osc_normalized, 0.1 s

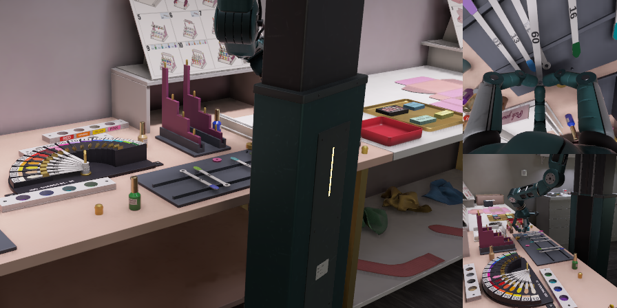R 167 -293 43, 3 1 -100, 92 38 3, 10, tips 0 -13 136, 12 7 136, -11 7 136. Base. Camera -746 1039 564, 58 -74 -33, -78 -63 4

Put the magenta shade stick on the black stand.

[0.033, 0.073, 0.003, 0.002, -0.002, -0.118, 1.00, 0.000, 0.000, 0.000, 0.000, 0.000, 0.000, 0.000, 0.000, 0.000, 0.000, 0.000, 0.000]
